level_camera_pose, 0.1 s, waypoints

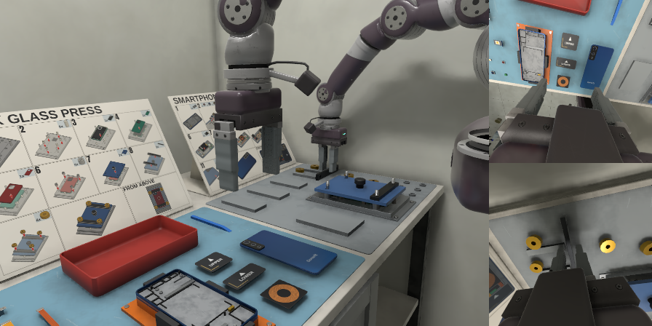R 247 294 1045, -1 100 0, 76 1 -66, 22. L 5 147 503, -1 100 1, 65 0 76, 88. Base. Camera 322, -1 25 97, 100 4 0
R562574511499600500576501434022 L501537376499600501565500576088 B500500500

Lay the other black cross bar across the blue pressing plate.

R562575511499600500576500434022
